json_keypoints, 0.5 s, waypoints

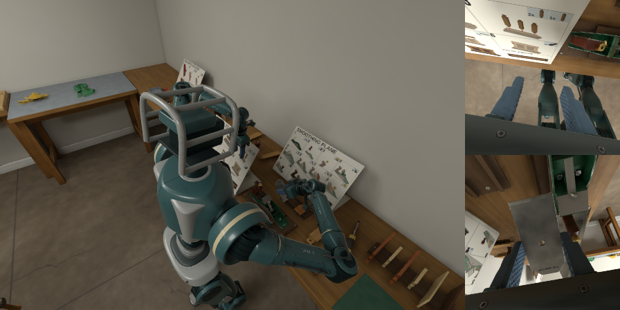R 454 -26 996, -1 72 -70, -100 -1 0, 48. L 349 200 1122, 0 1 -100, -10 -100 -1, 50. Base. Camera -166 -477 1826, 44 62 -65, 82 -57 0
{"right": {"points": [455.0, -111.9, 1079.5, 487.8, -25.5, 995.7, 419.7, -26.3, 995.9]}, "left": {"points": [348.8, 198.2, 1241.8, 345.1, 164.7, 1121.4, 352.0, 234.3, 1122.2]}, "base": [0.0, 0.0, 0.000]}

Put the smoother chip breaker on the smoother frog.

{"right": {"points": [423.2, -116.1, 1051.2, 451.1, -29.3, 968.0, 392.9, -29.4, 968.7]}, "left": {"points": [348.9, 198.2, 1241.7, 345.2, 164.8, 1121.3, 352.0, 234.3, 1122.1]}, "base": [0.0, -0.2, 0.000]}
